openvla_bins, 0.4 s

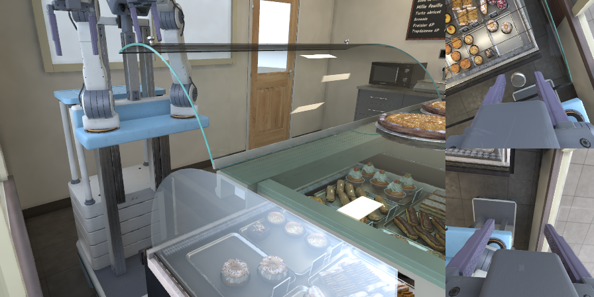R -390 -263 802, 0 94 33, -79 20 -57, 80. L -217 -328 884, 19 98 5, -93 20 -29, 45. Camera 651, 0 -94 -33

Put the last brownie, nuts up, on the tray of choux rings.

128 128 128 128 128 128 255 118 109 136 128 130 129 154
